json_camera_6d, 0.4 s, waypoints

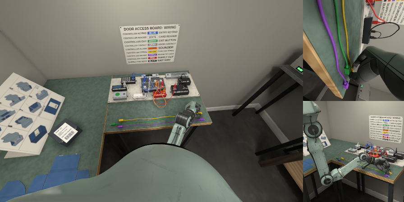R 334 84 815, 82 30 49, -9 -78 62, 0, tips 20 44 147, 22 71 149, 8 53 77, -14 50 68. Base. Head 14 53. Camera 1568, 0 -60 -80
{"arm": {"position": [0.334, 0.084, 0.815], "rotation": [-0.568, 0.550, 0.613, -0.086, -0.780, 0.620], "gripper": 0.000, "thumb": [0.020, 0.044, 0.147], "index": [0.022, 0.071, 0.149], "middle": [0.008, 0.053, 0.077], "ring": [-0.014, 0.050, 0.068]}, "base": [0.000, 0.000, 0.000], "head": [0.236, 0.926]}

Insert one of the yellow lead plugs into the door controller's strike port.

{"arm": {"position": [0.334, 0.073, 0.798], "rotation": [-0.578, 0.540, 0.612, -0.078, -0.783, 0.617], "gripper": 0.000, "thumb": [0.022, 0.050, 0.146], "index": [0.023, 0.063, 0.147], "middle": [0.008, 0.053, 0.077], "ring": [-0.014, 0.052, 0.067]}, "base": [0.000, 0.000, 0.000], "head": [0.234, 0.926]}
